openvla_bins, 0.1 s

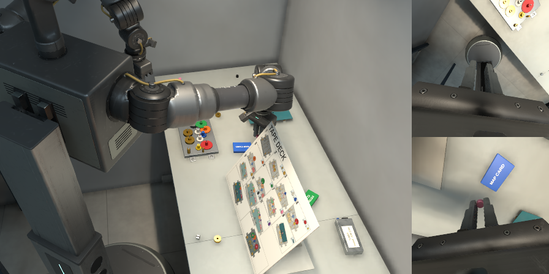R 204 -8 1597, -1 70 72, -71 -51 49, 14. L -231 -178 1445, -1 70 72, 68 53 -51, 19. Base. Camera 1231, 1 -70 -72

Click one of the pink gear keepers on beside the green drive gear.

109 121 136 128 126 126 0 128 128 128 128 128 128 43 128 128 128
